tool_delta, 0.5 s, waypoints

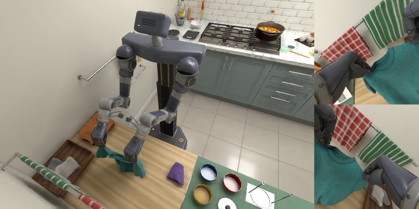R -357 825 431, -6 95 -31, -27 -32 -91, 0, tips 14 43 124, 21 49 125, 2 51 127, -13 47 121, -28 49 109. L -197 824 351, -21 95 -24, 47 32 82, 0, tips 16 -41 126, 21 -54 127, 2 -48 126, -13 -47 122, -28 -49 109. Base. Camera 1899, -4 75 66, 100 6 0

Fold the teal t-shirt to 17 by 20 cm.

R497537459490498501500t505528486i498484492m502490495r500500500l500500500 L506471457510500503500t503464484i498522491m503509494l500500500 B500500500
